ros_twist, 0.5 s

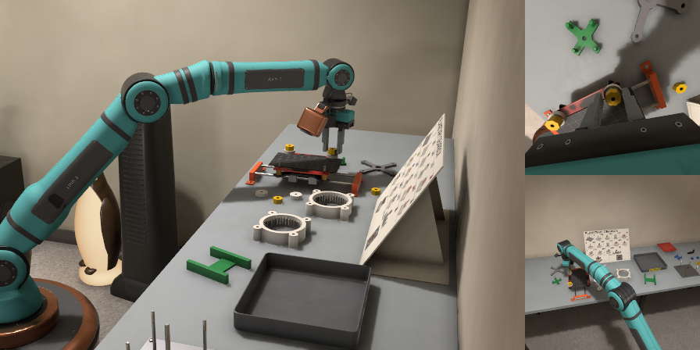R 1016 32 92, 0 0 -100, 72 -69 0, 34. Base. Camera 358 -1676 687, 23 91 -35, 97 -24 2

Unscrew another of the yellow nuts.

twist: {linear: {x: 0.000, y: -0.001, z: -0.001}, angular: {x: 0.01, y: 0.00, z: -0.19}}
gripper: {position: 0.018}
cmd_vel: {linear: {x: 0.000, y: 0.000}, angular: {z: -0.002}}
